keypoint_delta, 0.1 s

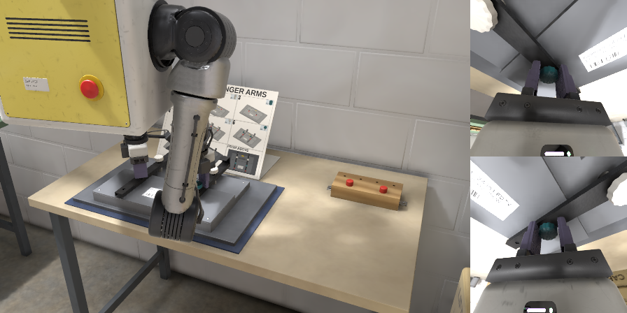R -116 642 1100, 0 100 0, 78 0 62, 32. L -299 642 1184, 0 100 0, 27 0 -96, 30. Base. Camera 1531, -1 45 89, 100 1 0

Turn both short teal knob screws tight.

R500500500492500493508500508 L500500500504500488497500512 B500500500
